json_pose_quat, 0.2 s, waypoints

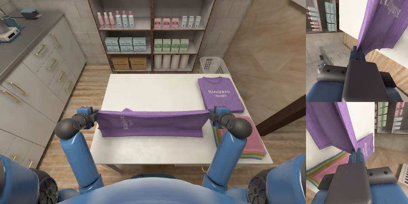R 451 -312 1033, 72 0 -69, 69 0 72, 5. L 449 305 1032, 72 0 -70, -70 0 -72, 5. Base. Head 0 55. Camera 102 0 1621, 57 0 -82, 0 -100 0
{"right": {"position": [0.451, -0.312, 1.033], "rotation": [0.277, 0.650, 0.651, 0.276], "gripper": 0.005}, "left": {"position": [0.449, 0.305, 1.032], "rotation": [0.275, -0.652, 0.651, -0.276], "gripper": 0.005}, "base": [0.000, 0.000, 0.000], "head": [-0.002, 0.960]}

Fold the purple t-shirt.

{"right": {"position": [0.459, -0.312, 1.028], "rotation": [0.273, 0.652, 0.653, 0.271], "gripper": 0.006}, "left": {"position": [0.458, 0.305, 1.027], "rotation": [0.270, -0.654, 0.653, -0.271], "gripper": 0.003}}
